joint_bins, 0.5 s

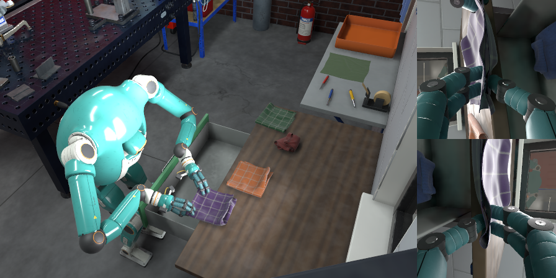R joints 62 60 -82 134 -31 -81 98, 481 -133 794, 94 16 -30, 29 5 95, 0, tips 0 -8 143, 12 8 145, -12 9 145. L joints 44 38 -52 123 -16 -47 55, 488 -17 794, 78 -56 -30, -25 16 -95, 0, tips 0 9 144, 12 -8 145, -12 -9 146. Torso joints 397. Base. Camera 958 -872 2078, -32 64 -70, 91 42 -4

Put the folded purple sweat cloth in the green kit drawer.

128 129 129 132 132 126 126 0 128 128 128 128 128 128 128 128 128 128 129 128 132 132 124 127 0 128 128 128 128 128 128 128 128 128 128 128 128 128
